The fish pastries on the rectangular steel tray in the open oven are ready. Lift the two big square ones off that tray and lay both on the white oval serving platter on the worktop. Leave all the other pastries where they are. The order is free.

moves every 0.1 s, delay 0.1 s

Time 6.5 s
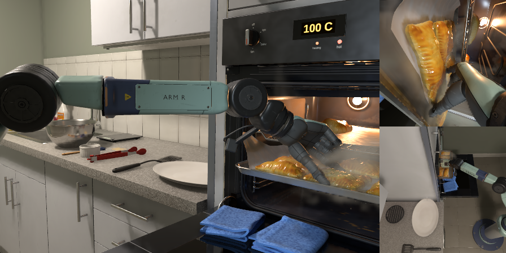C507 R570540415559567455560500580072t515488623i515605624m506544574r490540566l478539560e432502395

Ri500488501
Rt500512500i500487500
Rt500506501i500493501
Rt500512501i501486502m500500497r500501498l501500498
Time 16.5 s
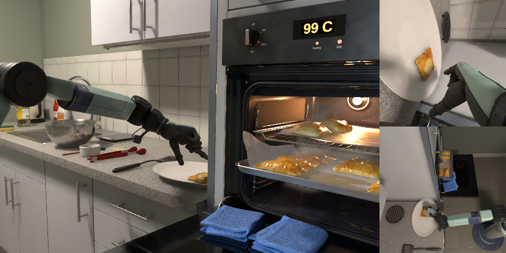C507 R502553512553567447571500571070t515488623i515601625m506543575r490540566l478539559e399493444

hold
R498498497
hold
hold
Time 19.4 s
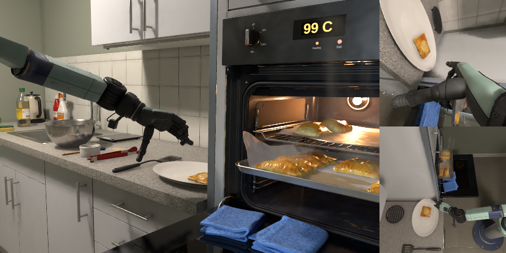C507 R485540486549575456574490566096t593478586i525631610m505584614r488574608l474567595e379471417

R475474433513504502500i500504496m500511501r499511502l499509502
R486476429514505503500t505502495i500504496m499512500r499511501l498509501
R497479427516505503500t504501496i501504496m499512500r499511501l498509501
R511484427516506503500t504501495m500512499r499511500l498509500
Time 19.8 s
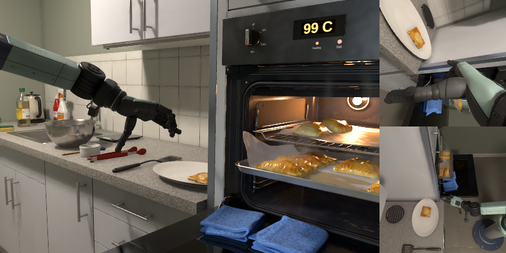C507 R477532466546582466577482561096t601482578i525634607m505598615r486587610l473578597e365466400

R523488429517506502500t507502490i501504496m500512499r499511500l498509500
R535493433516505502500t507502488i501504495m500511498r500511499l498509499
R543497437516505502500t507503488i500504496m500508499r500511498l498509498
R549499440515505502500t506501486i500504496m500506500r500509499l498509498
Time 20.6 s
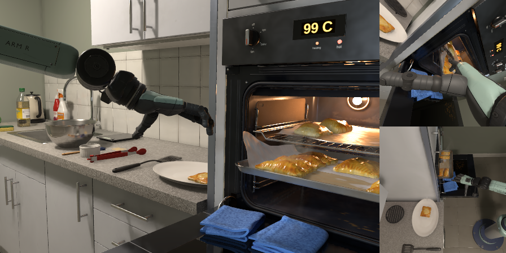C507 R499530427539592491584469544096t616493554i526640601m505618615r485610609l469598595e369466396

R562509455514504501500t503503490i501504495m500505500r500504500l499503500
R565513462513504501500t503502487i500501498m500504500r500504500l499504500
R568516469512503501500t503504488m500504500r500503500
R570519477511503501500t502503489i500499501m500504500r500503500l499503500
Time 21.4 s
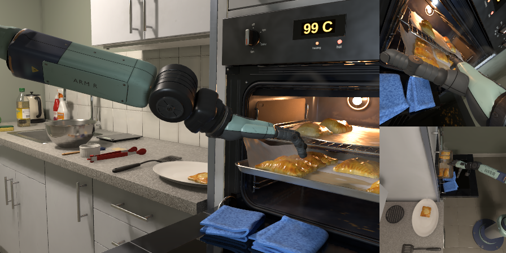C507 R540539408536593511588462528096t623505534i527644597m504629614r485619609l466607594e408480389

R541514498504502500500m500504499r499503500l499503499
R525508499m500504499r500504500l499503499
Rm500504499r500504499l499503499
R504502500m500504499r500504499l499503499
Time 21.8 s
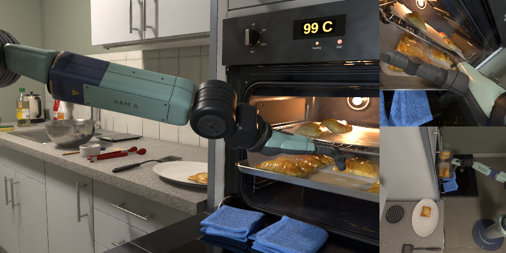C507 R553543408536592515589462525096t623505534i527644597m504635613r484623609l465611593e418487389

Rm500504499r500504499l499503499
Rm500504498r500504499l499503499
Rm500504498r500504499l499503499
R500500500m500504498r500504499l499503498
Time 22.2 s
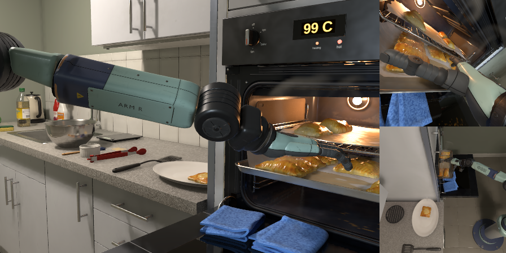C507 R554543408536592515589461525096t623505534i527644597m504640611r484628608l464615591e418487389

Rm500503498r500504498l499504498
Rm500503498r500504498l499504497
Rm500503498r499504498l499503497
Rl499504496
Rm500503499r499503498
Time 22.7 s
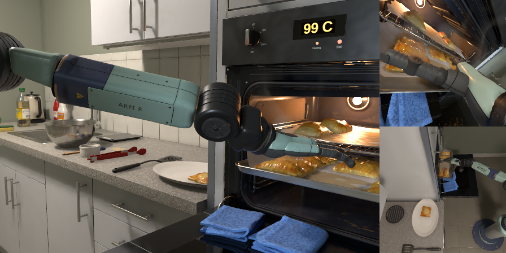C507 R554543408536592515589461525096t623505534i527644597m504646608r483635605l462621587e418487389

Rm500502499r500504498
Rm500503498r500504498
Rm500504497r500503498
Rr500504496
Rm500503497r500505496
R505503502m500502498
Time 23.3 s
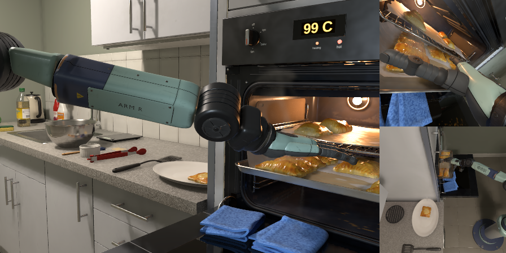C507 R554543408536592515589461525096t623505534i527644597m504652604r483642600l462624585e418487389

R511508506r500502498
R518513511r500501499
R524515516r499503496
R526513520
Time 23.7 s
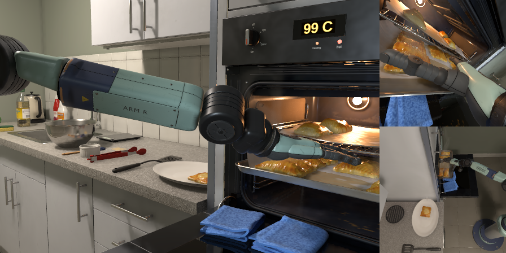C507 R557546409536592515589461525096t623504534i527644597m504653602r483644599l462624585e422491391

R526510522
R524506522r500501498
R522503522
R519501520r500501498
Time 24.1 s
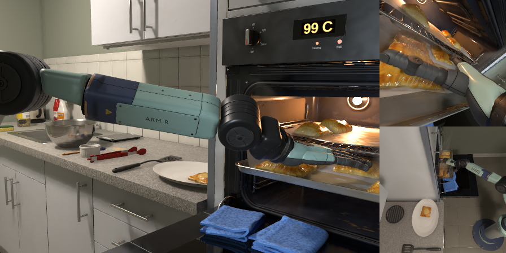C507 R565549416536592515589462525096t623504534i527644597m504653602r482646596l462624585e429499396

R516500518r500503496
R512499513500499502500
R506499507499499506500
R501497503498499508500i500501498r500502498
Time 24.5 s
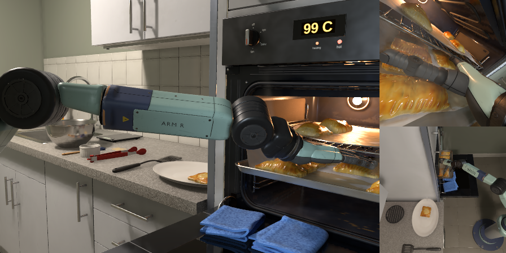C507 R570549421535593515589462525096t623504534i527643598m504653602r482647595l462624585e434505399

R497497500497500508500i500502497
R495498496498500506500i501502497r500500499
R492499493r500498502
R489499489i502499501r500497503
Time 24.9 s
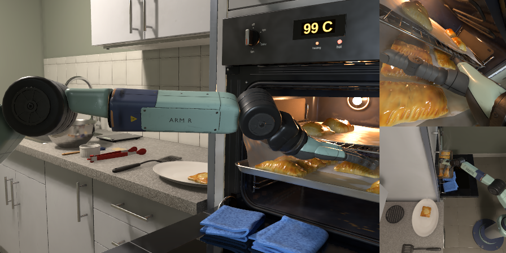C507 R569548421528595513592470526096t623504534i526645595m504655601r482648594l462624585e435506400

R487500486i501498502r500498503
R487500486
R488500487i499499501
R493498492500500499500
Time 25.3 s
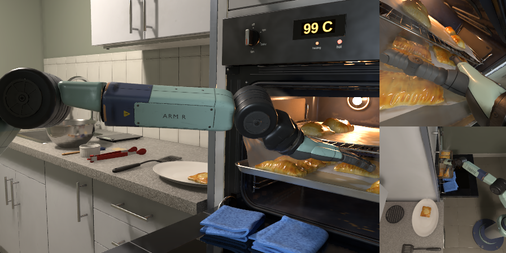C507 R565548417527595513592471526096t623504534i528643596m504653602r482645597l462624585e431501398

R497495497501500497500
R503496503501500496500
R508496508501500496500
R511499511501500496500
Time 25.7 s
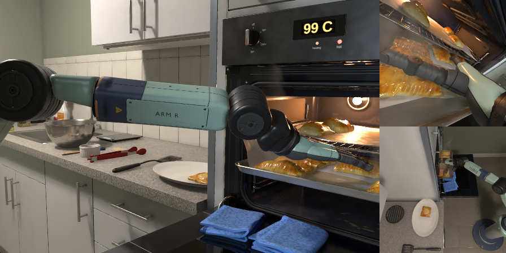C507 R564547416530595513591468526096t623504533i527643596m504653602r482645597l462624585e430500397

R513501513
R511503511500500499500
R507503509499500502500
R503502505499500504500i500499502
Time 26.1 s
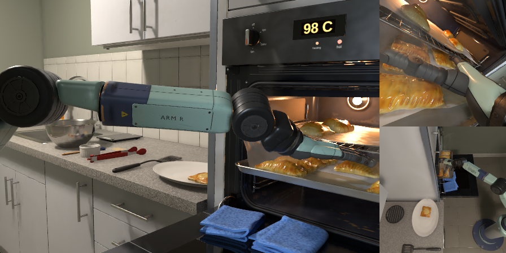C507 R568548419532594514590466526096t623504533i526642597m504653602r482645597l462624585e433504399

R501501502499500505500i501498503
R500501500499500504500
R499501499499500503500i500501499
R499502500
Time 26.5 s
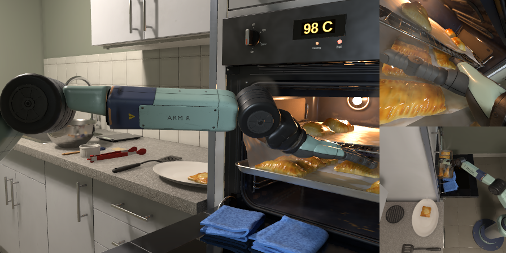C507 R568548420528595513592470526096t623504533i527642599m504653602r482645597l462624585e434506400

R500502500i500501499
hold
hold
R500502500
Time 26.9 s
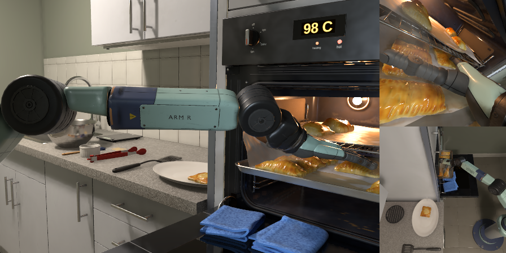C507 R568548420527595513592471526096t623504533i527644596m504653602r482645597l462624585e434506400

R500503500
hold
hold
Ri500499501
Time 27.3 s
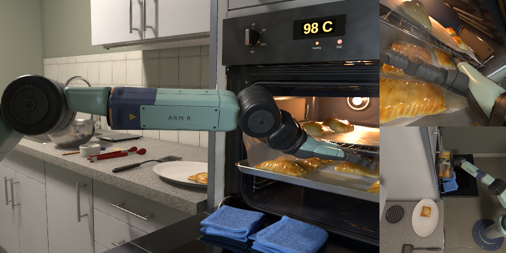C507 R568548420527595513592470526096t623504533i527644596m504654602r482645597l462624585e434506400

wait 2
R500502499
R498503498
R494503494
R489502489
R485501484499500502500
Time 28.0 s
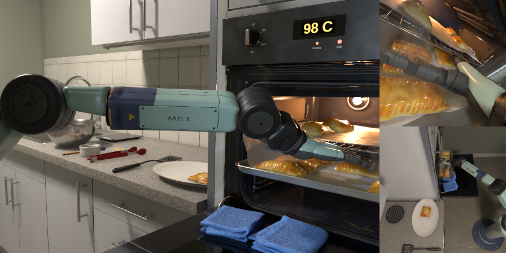C507 R567549419527595513592470526096t623504533i527645595m505654601r482645597l462624585e433504399

R484499482
R483499482
R482499482500500501500
R482500481500500502500
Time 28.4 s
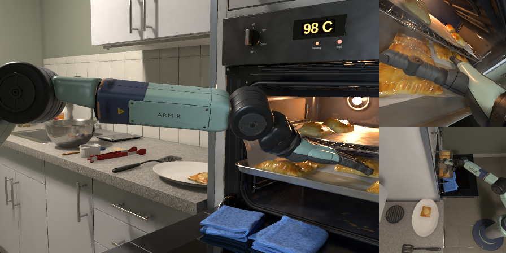C507 R562549414526596512592472526096t623504533i527643597m504653602r482645597l462624585e429498396

R482499481
R483499481
R482500481
R483500481499500501500
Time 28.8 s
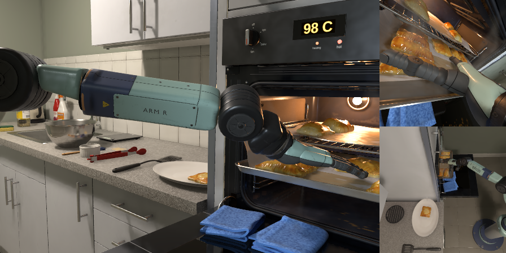C507 R557549408525596512593473526096t623504533i527643597m504653602r482645597l462624585e424493393

R484499484
R489493488500500499500
R494486494501500497500
R497477497502500493500
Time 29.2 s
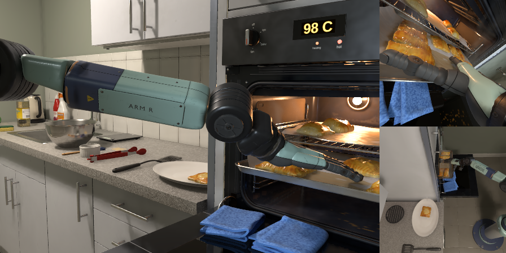C507 R552548403525596512593473527096t623504533i527643597m504653602r482645597l462624585e420490390

R497472499503500491500
R497472499503500491500
R497476499503501492500
R498485499
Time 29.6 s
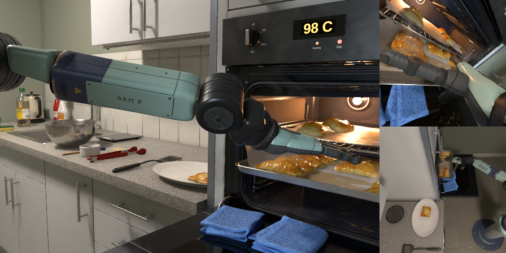C507 R552540403533593514590464526096t623504533i527643597m504653602r482645597l462624585e416486388

hold
hold
hold
hold
